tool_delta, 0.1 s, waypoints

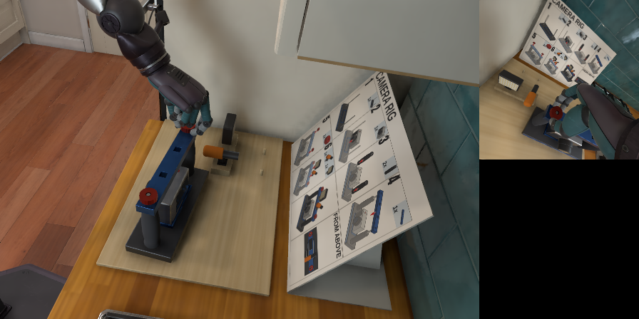R -55 480 610, 0 100 2, 96 1 -26, 21, tips 17 28 124, 24 65 126, 6 64 125, -10 43 56, -22 42 51. Camera 643, 7 68 73, 99 -10 0

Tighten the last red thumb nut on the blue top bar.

R502500499499499526485t501518495i497487496m500493497r500499500l500500500
